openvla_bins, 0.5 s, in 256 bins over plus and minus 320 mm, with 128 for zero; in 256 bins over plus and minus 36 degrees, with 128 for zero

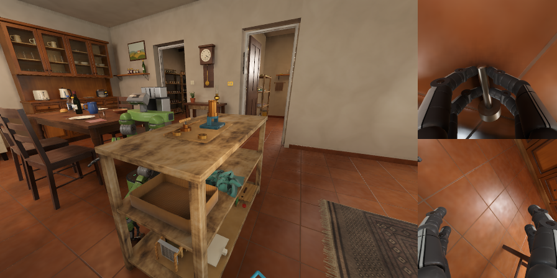R -883 245 1308, -33 87 -37, -78 -47 -41, 126, tips 18 -74 147, 18 74 147, -18 74 147, -18 -74 147. L -560 738 1221, 18 94 28, 8 -30 95, 12, tips 18 5 148, 18 -23 148, -18 -14 143, -18 10 143. Base. Camera 1083, -2 -95 -30

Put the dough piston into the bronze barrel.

128 128 128 128 128 128 255 128 128 128 128 128 128 128 128 128 128 128 128 128 122 126 128 128 128 0 128 128 128 128 128 128 128 128 128 128 129 129 128 128 128
